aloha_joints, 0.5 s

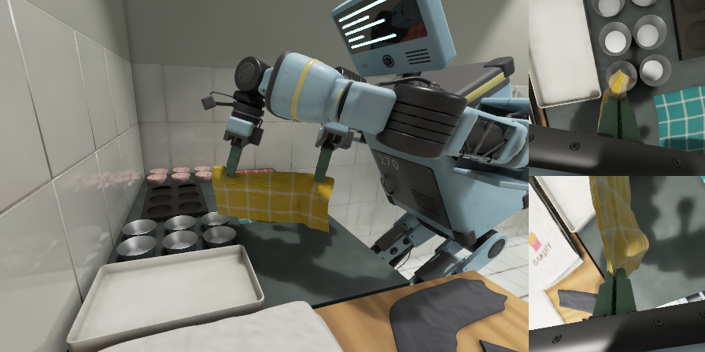R joints 133 -6 -82 87 81 -83 114, 470 173 190, 31 26 -91, -28 -89 -35, 2. L joints 132 19 -84 70 -98 92 -148, 659 111 191, 28 0 -96, -31 -95 -9, 2. Torso joints 320. Base. Camera 707 657 357, -22 -93 -30, -98 22 3
[2.296, 0.326, -1.458, 1.227, -1.709, 1.599, -2.577, 0.02, 2.324, -0.107, -1.435, 1.510, 1.408, -1.451, 1.984, 0.02, 0.320, 0.000, 0.000, 0.000]

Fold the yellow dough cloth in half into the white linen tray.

[2.296, 0.330, -1.457, 1.235, -1.709, 1.598, -2.574, 0.00, 2.326, -0.108, -1.434, 1.513, 1.409, -1.452, 1.988, 0.01, 0.320, 0.110, -0.032, 0.181]
